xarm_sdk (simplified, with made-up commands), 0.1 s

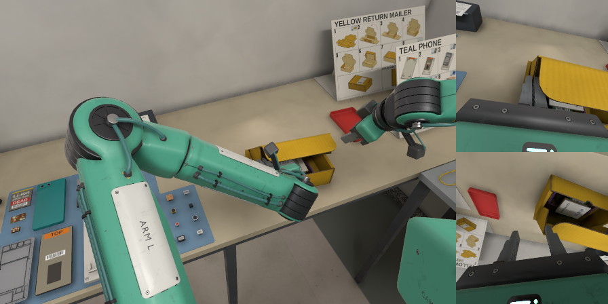R 580 -165 194, 57 9 -81, -49 84 -25, 47. L 581 69 116, 89 11 -43, 14 -99 3, 2. Base. Camera 63 209 687, 71 -7 -70, -13 -99 -3
right.set_servo_cartesian([580.5, -165.2, 194.3, -163.0, 31.6, -140.5])
right.set_gripper_position(367)
left.set_servo_cartesian([581.4, 68.6, 116.4, 175.8, -64.3, 11.8])
left.set_gripper_position(14)
base.move(0.0, 0.0, 0.0)

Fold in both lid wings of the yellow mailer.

right.set_servo_cartesian([582.8, -147.6, 199.1, -164.7, 21.2, -127.6])
right.set_gripper_position(390)
left.set_servo_cartesian([577.6, 68.8, 107.6, 177.0, -69.2, 9.9])
left.set_gripper_position(0)
